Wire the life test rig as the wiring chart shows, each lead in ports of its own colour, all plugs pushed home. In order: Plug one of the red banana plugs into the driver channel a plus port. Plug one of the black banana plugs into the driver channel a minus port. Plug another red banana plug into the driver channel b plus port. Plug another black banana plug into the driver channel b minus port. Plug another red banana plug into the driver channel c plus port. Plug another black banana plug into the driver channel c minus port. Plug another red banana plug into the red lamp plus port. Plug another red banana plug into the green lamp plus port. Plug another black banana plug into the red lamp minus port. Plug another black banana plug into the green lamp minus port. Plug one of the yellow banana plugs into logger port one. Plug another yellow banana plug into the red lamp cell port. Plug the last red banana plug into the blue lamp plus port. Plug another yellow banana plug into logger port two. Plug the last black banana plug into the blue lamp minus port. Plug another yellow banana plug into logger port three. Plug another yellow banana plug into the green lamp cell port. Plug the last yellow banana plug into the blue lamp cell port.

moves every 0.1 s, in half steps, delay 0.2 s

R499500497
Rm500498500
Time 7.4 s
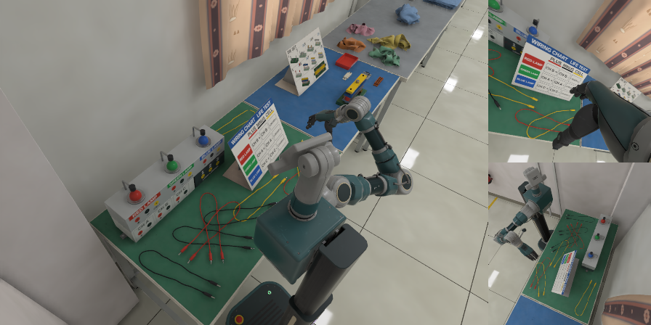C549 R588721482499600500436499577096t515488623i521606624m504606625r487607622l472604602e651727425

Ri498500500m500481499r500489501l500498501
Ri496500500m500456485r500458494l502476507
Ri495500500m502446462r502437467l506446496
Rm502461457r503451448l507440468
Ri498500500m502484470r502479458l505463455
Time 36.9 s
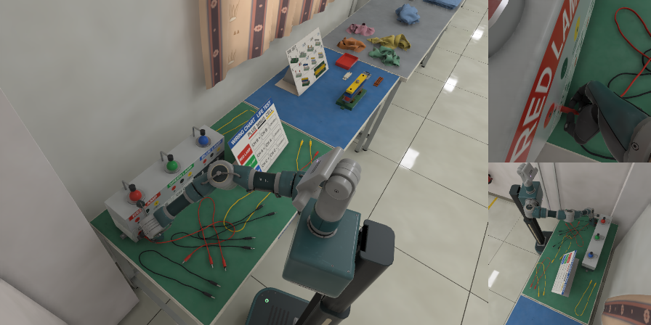C549 R407803406432573491552557563000t514536605i519556608m507545563r490543556l478542551e492715419

R502508507t504501500i500501497m500500505r500499504l501498505
R505504510503502499500t503499501i500504500m500499509r500498509l501497506
R516484509503504499500t503493502i499510501l500499506e506492521
R531464508501510498500t503492502i499510501e509482539
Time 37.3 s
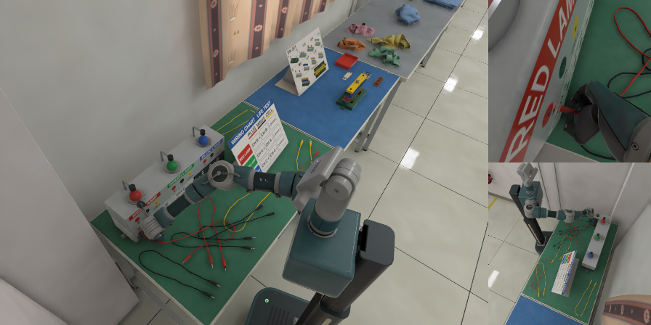C549 R407804406432573492553557564001t515535606i519557606m507545567r490542559l479540554e492716419

R543444497496520494500t502493501i499505500m500500502r500500502l500500502e512466542
R551436485493528489500t500499499m500500502
R551442479489534488500
R549456480487534487500t499502499
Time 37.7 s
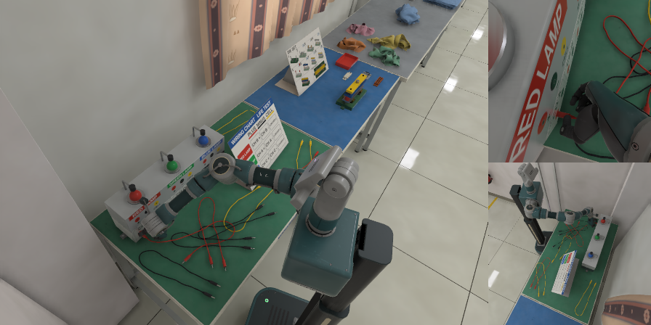C549 R414794407434575499563555555013t518527608i517566607m507544574r490541566l479539559e494709426

R545466483485534487500
R545472485485534489500
R543478484484536491500
R541482484484536491500
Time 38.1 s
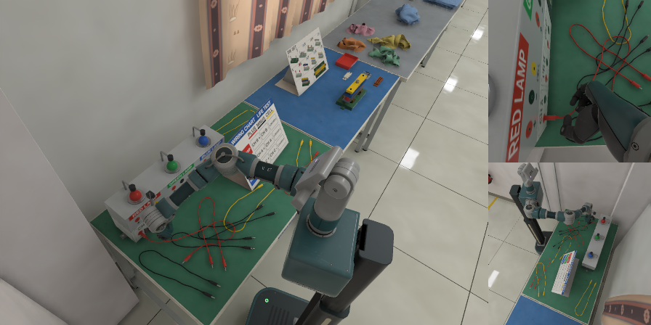C549 R423788404440580506576554535011t517528607i517566607m507544574r490541566l479539559e496705430

R540486481486536491500
R539488483487536494500
R538488481487536494500
R535490482489536494500
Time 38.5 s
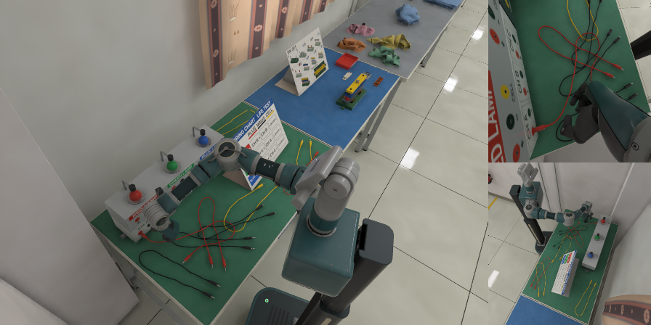C549 R432784401447584512585552509011t517528607i517566607m507544574r490541566l479539559e498704434

R534494479489536494500
R535496478491538495500
R535496478492538493500
R533496477494538494500
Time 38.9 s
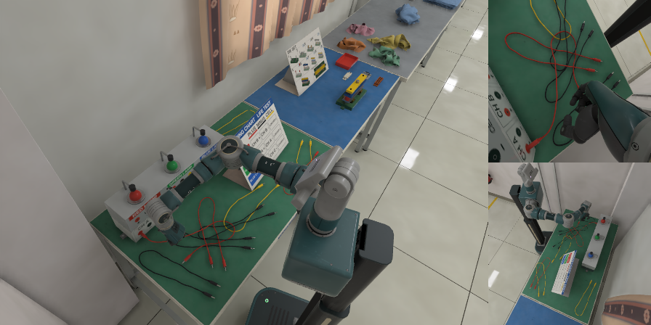C549 R439783398454587518585549482011t517528607i517566607m507544574r490541566l479539559e500705437

R532498479494536494500
R530500478494536494500
R531500476494538492500
R528500478496536492500
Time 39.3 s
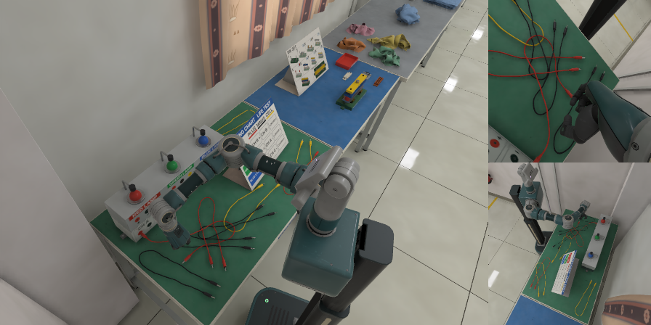C549 R446783394463590525579544457011t517528607i517566607m507544574r490541566l479539559e501706439

R518500483497522495500
hold
hold
hold
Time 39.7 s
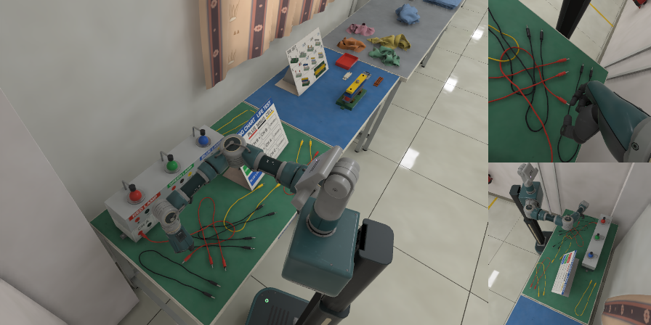C549 R451783391473592529570540441011t517528607i517566607m507544574r490541566l479539559e501707440

R512500489499516497500
R521500480498530493500
R527502475497536491500
R527504475495536488500
